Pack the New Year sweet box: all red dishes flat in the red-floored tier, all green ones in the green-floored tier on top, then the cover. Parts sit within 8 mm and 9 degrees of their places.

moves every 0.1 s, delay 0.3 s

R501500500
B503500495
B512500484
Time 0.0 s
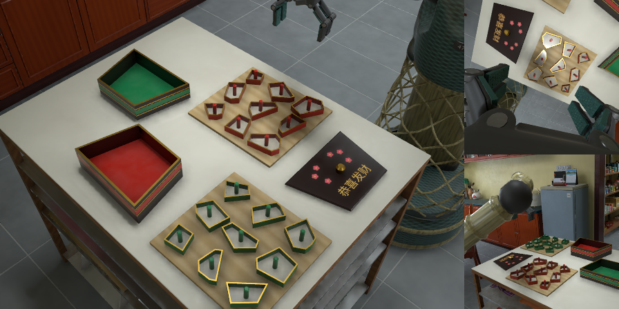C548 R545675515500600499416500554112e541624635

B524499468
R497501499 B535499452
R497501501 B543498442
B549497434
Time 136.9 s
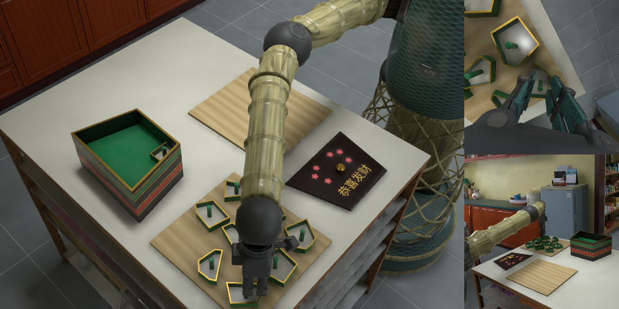C548 R514742375500600500497500400028e536675493

hold
hold
R500500500500501500472
hold
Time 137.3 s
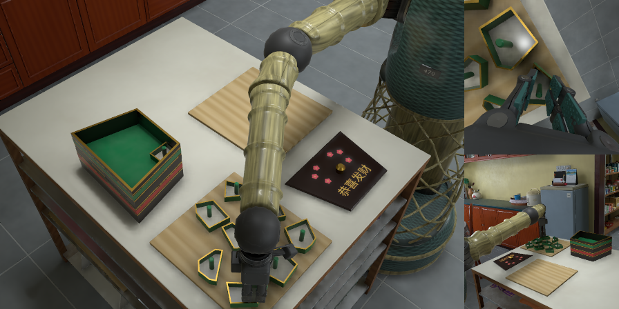C548 R514747375500600500497500400028e536677492

R501500501500500500500
hold
R500500500
hold
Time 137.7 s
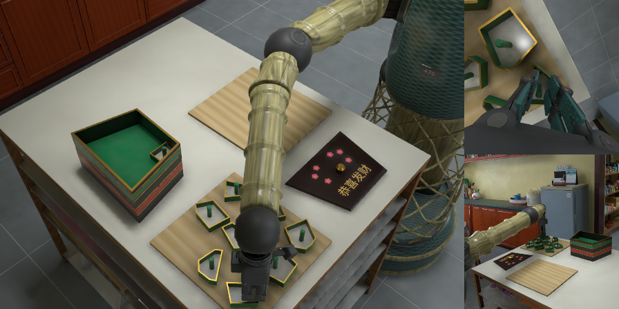C548 R514747375500600500496500400011e536677493

hold
hold
hold
hold
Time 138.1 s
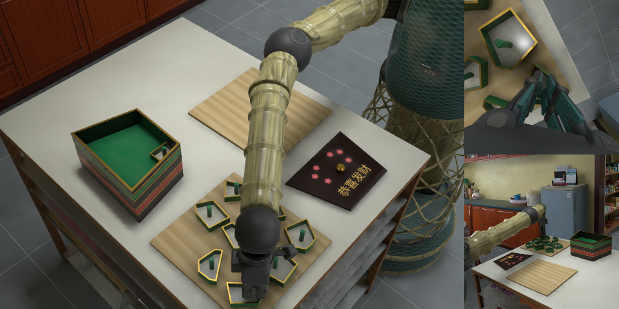C548 R514747375500600500496500400011e536677492

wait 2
R500489500
R500476501e499491503
R499459502500502500500
R496449504500506500500
R492448507500516500500
R488455511500525500500
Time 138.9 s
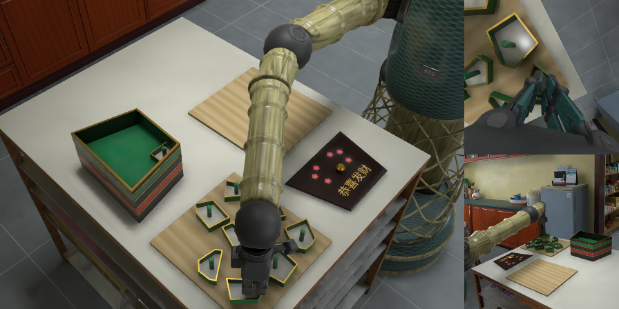C548 R514741375500600500496500400011e535675493

R485466513500531500500e493483512
R484475515501533500500
R483482516501533500500
R481486518500533500500
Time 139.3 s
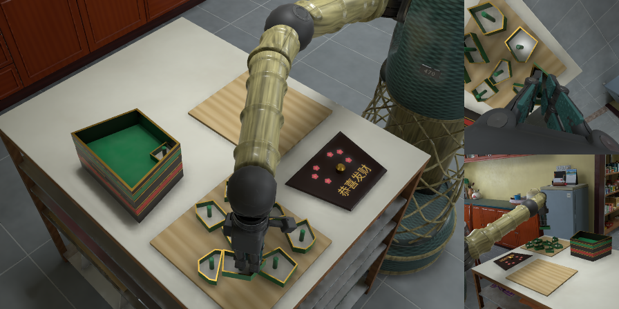C548 R509719380500600499462499407011e534662497

R479490520500534501500
R478493520500534500500e486493517
R479497520500534500500e485496517
R478499520501533500500
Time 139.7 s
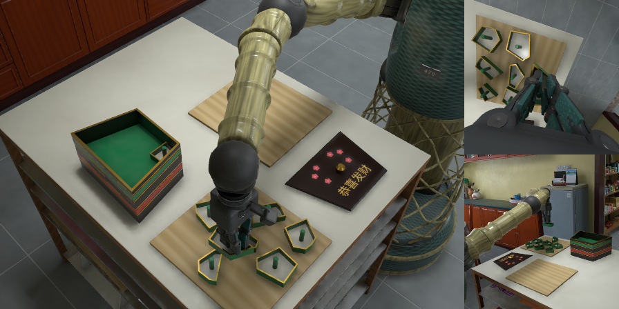C548 R502713386500600500427500432011e531658502

R478499521501533500500
R478499520500534500500
R479499520500534501500
R478499521501534501500e490495517
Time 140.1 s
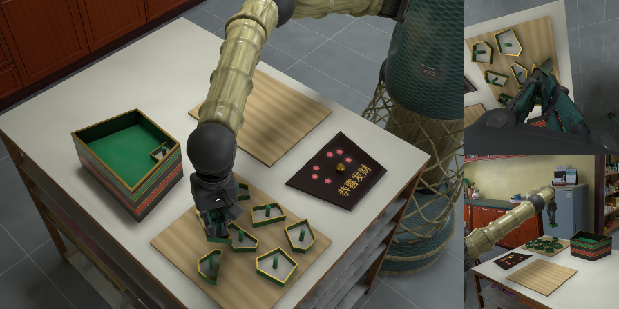C548 R492712395500600500403500476011e525655510

R479499521500533500500e488497517
R478500520500533500500e490497517
R478499520500534500500e492495515
R479499520500534500500e492495515
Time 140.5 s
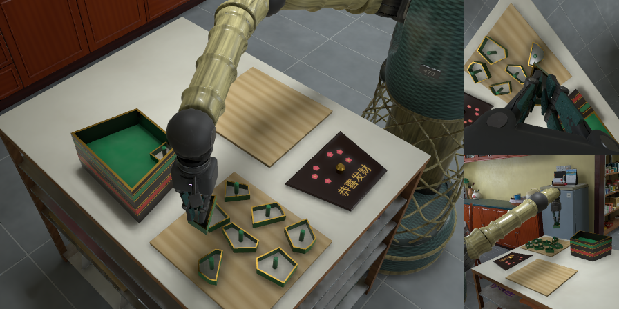C548 R482712405500600500405500532011e519651519

R479499521501533500500e493496514
R478499521501533500500e494496514
R479500520500534501500e494494514
R479499520500534501500e494495514
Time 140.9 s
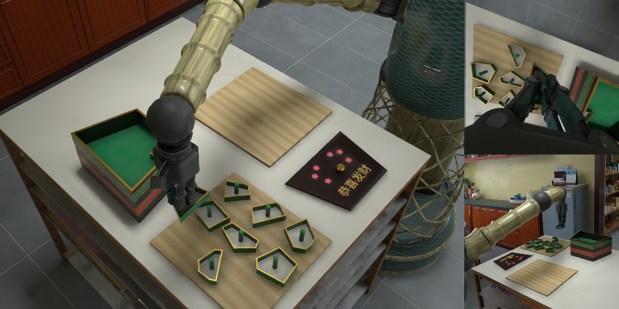C548 R472712414500600500433500574011e516649525

R479498520500534500500e494497513
R478499520500533500500e495497512
R478500520501533500500e496498511
R478499521501534501500e496497511
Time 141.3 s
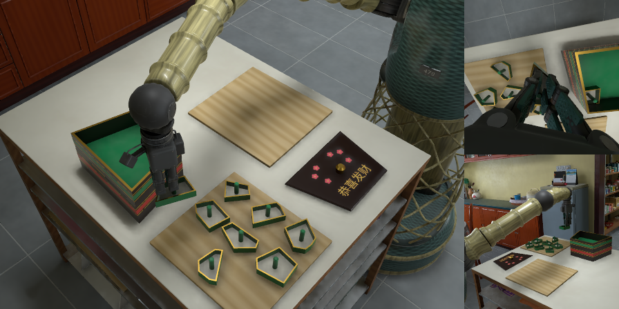C548 R463712423500600500478500597011e513648531

R479499520500534501500
R479499521500533501500
R476500523500533500500
R473501525500532500500
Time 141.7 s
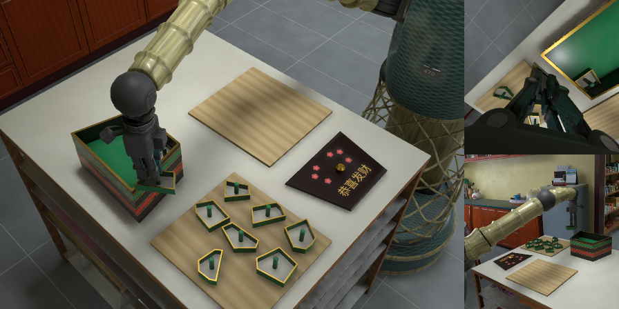C548 R453712431500600500528500596011e511646536

R473502525500524500500e492505513
R476503523500516501500
R483505517500508501500
R490505510500503500500
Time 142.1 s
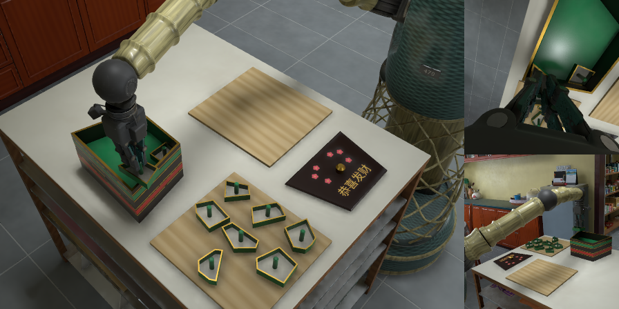C548 R442713442500600500566500575011e509646541

R496503504
hold
hold
hold
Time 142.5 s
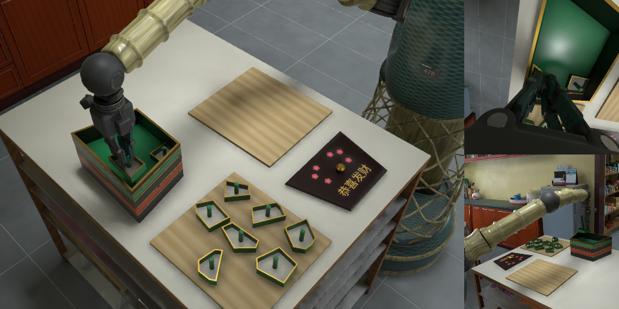C548 R436715447500600500572500569011e507648544

hold
hold
hold
R501498500
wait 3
R501504499
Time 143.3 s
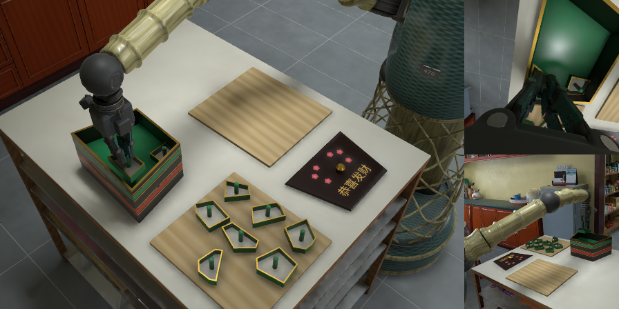C548 R436715447500600500572500569011e507648544

R501509498
R501513498
R501514498
R501515499
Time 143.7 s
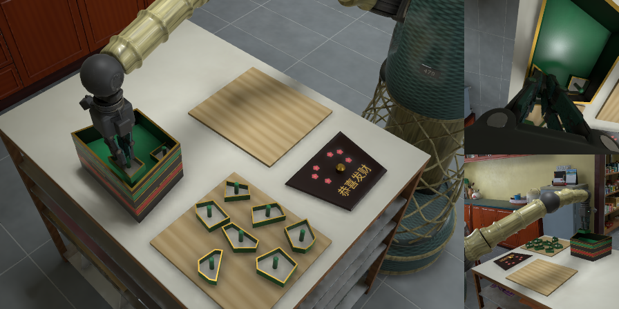C548 R436716447500600500572500569011e507648544

R501515499
R501515498
R501514497
R502511496e498508498
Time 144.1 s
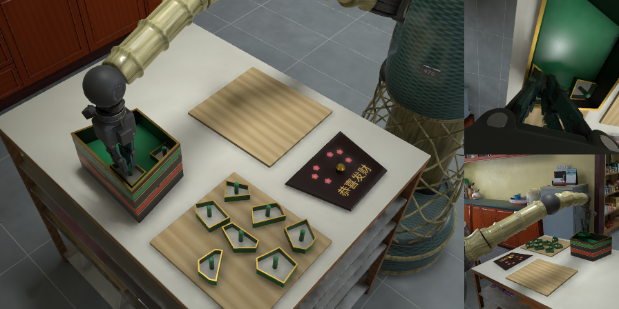C548 R436723446500600500572500569011e506651543

R502508497
R501505499
R501503500
hold
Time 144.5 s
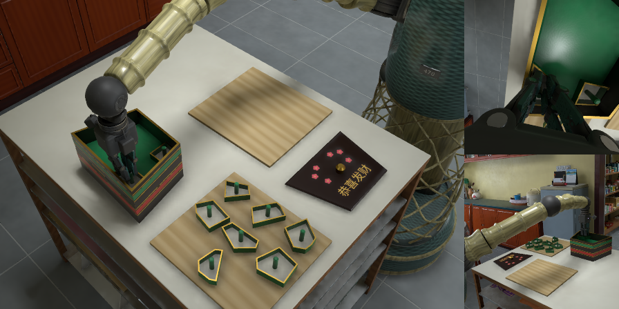C548 R436729445500600500572500569011e506654542

hold
hold
R500499500500500500510
R500499500500500500507
hold
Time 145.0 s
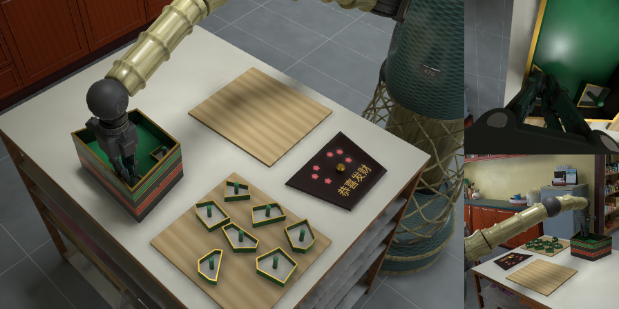C548 R436730445500600500572500569011e505654542

hold
R502494500
R503484499
R512476496500499500510
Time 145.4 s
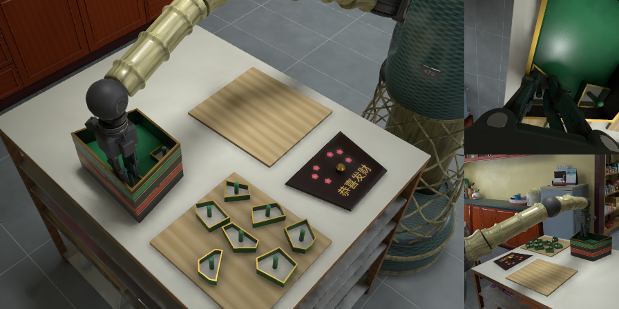C548 R436730445500600500572500569018e505654542

R528474491500497500500
R541479486500493500500e506478507
R547487484500488500500e505481506
R548494484500484500500e505484504
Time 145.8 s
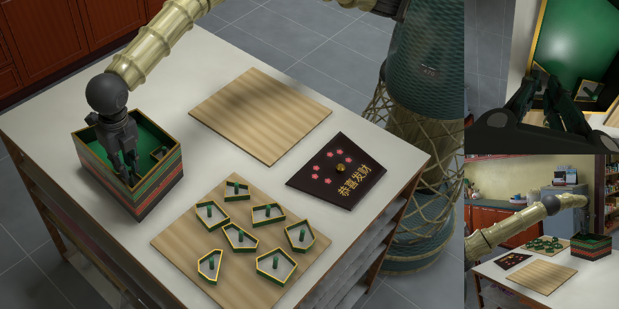C548 R438724444500600500572500570020e506651542

R547498484500482500500e505488502
R546498485500481500500e504491500
R546499485500481499500e505492497
R546499485500482499500e506491495
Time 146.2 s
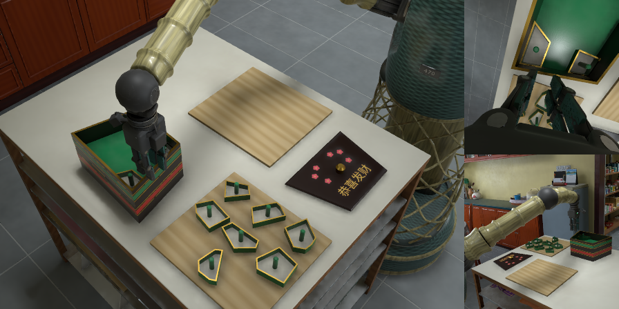C548 R460718437500600500556500583028e510641545

R546500485500482499500e505494494
R545500485500482499500e505495493
R545500485500481499500e506496492
R545500485500481500500e507496491
